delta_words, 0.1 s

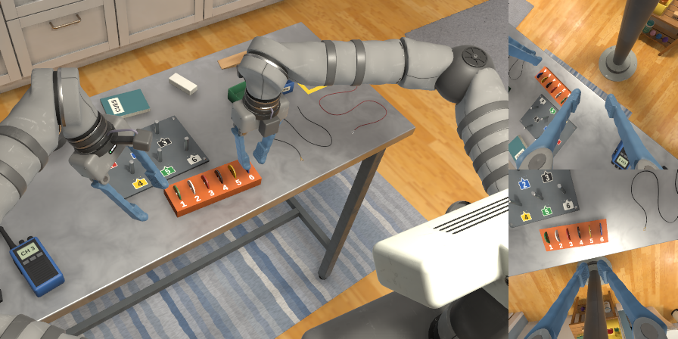R 80 852 710, -1 100 1, 86 0 51, 18. L -107 785 552, 46 89 -2, -42 20 -88, 52. Camera 1005, 8 78 62, 100 -10 0

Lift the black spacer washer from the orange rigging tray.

R left 40 down 39 away 26 tipaway 1 L right 4 down 14 away 22 tipnear 1 ccw 8 tipright 8
